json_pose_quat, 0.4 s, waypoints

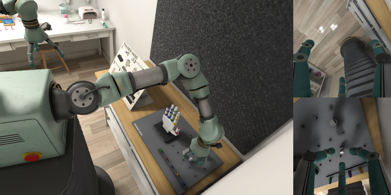R -79 -672 62, 0 0 -100, -75 66 0, 41, tips 0 -28 146, 24 14 146, -25 14 146. L 482 -13 337, 0 0 -100, 0 -100 0, 142, tips 0 82 147, 71 -41 147, -71 -41 147. Base. Camera -326 -276 820, 65 -26 -71, -27 -96 11
{"right": {"position": [-0.079, -0.672, 0.062], "rotation": [0.001, -0.412, 0.911, 0.002], "gripper": 0.041, "thumb": [0.000, -0.028, 0.146], "index": [0.024, 0.014, 0.146], "middle": [-0.025, 0.014, 0.146]}, "left": {"position": [0.482, -0.013, 0.337], "rotation": [0.001, -1.000, 0.000, 0.001], "gripper": 0.142, "thumb": [0.000, 0.082, 0.147], "index": [0.071, -0.041, 0.147], "middle": [-0.071, -0.041, 0.147]}, "base": [0.000, 0.000, 0.000]}

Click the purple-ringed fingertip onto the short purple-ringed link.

{"right": {"position": [-0.079, -0.673, 0.028], "rotation": [0.000, -0.400, 0.916, -0.002], "gripper": 0.010, "thumb": [0.000, -0.012, 0.145], "index": [0.009, 0.005, 0.144], "middle": [-0.009, 0.006, 0.144]}, "left": {"position": [0.482, -0.014, 0.336], "rotation": [0.000, -1.000, 0.000, 0.000]}, "base": [0.000, 0.000, 0.001]}
